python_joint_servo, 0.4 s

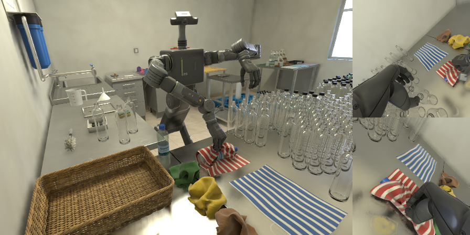R joints 88 34 -123 91 51 -46 83, 519 -173 71, -13 0 -99, 99 -1 -13, 0, tips 16 32 123, 20 46 124, 3 43 123, -12 57 120, -28 88 110. L joints 98 31 -83 104 66 -80 62, 503 54 363, 0 0 -100, -98 22 0, 45, tips 15 -17 124, 21 -77 125, 4 -77 125, -13 -77 121, -28 -79 110. Torso joints 368. Base. Camera 1122 -833 604, -77 51 -38, 57 82 -4
right.servo_j([1.540, 0.587, -2.144, 1.590, 0.896, -0.809, 1.442])
right.gripper.move(0.000)
right.move_thumb(0.016, 0.032, 0.123)
right.move_index(0.020, 0.046, 0.124)
right.move_middle(0.003, 0.043, 0.123)
right.move_ring(-0.012, 0.057, 0.120)
right.move_little(-0.028, 0.088, 0.110)
left.servo_j([1.704, 0.536, -1.450, 1.807, 1.158, -1.405, 1.074])
left.gripper.move(0.045)
left.move_thumb(0.015, -0.017, 0.124)
left.move_index(0.021, -0.077, 0.125)
left.move_middle(0.004, -0.077, 0.125)
left.move_ring(-0.013, -0.077, 0.121)
left.move_little(-0.028, -0.079, 0.110)
torso.move(0.368)
base.move(0.000, 0.000, 0.000)

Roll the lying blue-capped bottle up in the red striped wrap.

right.servo_j([1.540, 0.594, -2.131, 1.602, 0.865, -0.834, 1.490])
right.gripper.move(0.012)
right.move_thumb(0.015, 0.031, 0.124)
right.move_index(0.021, 0.063, 0.126)
right.move_middle(0.004, 0.062, 0.125)
right.move_ring(-0.012, 0.063, 0.122)
right.move_little(-0.028, 0.066, 0.109)
left.servo_j([1.704, 0.536, -1.450, 1.809, 1.158, -1.406, 1.076])
left.move_thumb(0.015, -0.016, 0.124)
